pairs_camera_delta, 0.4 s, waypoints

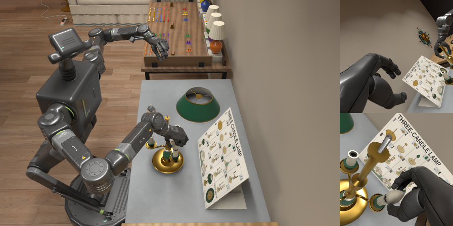R 26 144 1246, 0 73 68, 96 -20 22, 33, tips 15 23 124, 23 71 125, 6 71 125, -10 40 63, -22 40 57. L -40 -300 1487, 40 92 5, -39 12 91, 40, tips 15 -19 125, 23 -74 126, 6 -74 125, -10 -40 66, -21 -39 60. Base. Camera 1197, 0 -73 -69

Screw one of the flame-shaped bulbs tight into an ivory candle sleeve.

R: position x=-1 y=+1 z=+0 rotation rx=+0.1 ry=+0.1 rz=+0.2 grip=-9 thumb thumb_x=+0 thumb_y=+4 thumb_z=+0 index index_x=+0 index_y=-5 index_z=+0 middle middle_x=+0 middle_y=-5 middle_z=+0 ring ring_x=+0 ring_y=+0 ring_z=+3 little little_x=+1 little_y=-1 little_z=+3 | L: position x=+0 y=+0 z=+0 thumb thumb_x=+0 thumb_y=+0 thumb_z=+0 index index_x=+0 index_y=+0 index_z=+0 middle middle_x=+0 middle_y=+0 middle_z=+0 ring ring_x=+0 ring_y=-1 ring_z=-1 little little_x=-1 little_y=+0 little_z=-1 | base forward=+0 left=+0 turn_left=+0.0
